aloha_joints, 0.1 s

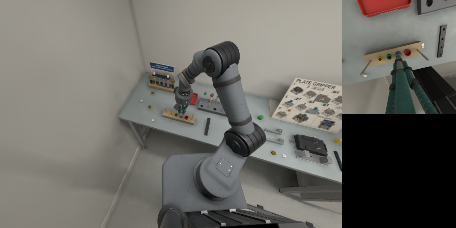R joints 44 -73 41 109 -9 34 11, 488 69 96, 0 0 -100, 17 -99 0, 16. Torso joints 855. Camera 9 166 825, 54 -2 -84, -5 -100 0
[0.764, -1.279, 0.714, 1.910, -0.156, 0.595, 0.196, 0.13, 0.855]

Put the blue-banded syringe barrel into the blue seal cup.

[0.764, -1.280, 0.721, 1.909, -0.154, 0.588, 0.198, 0.07, 0.855]
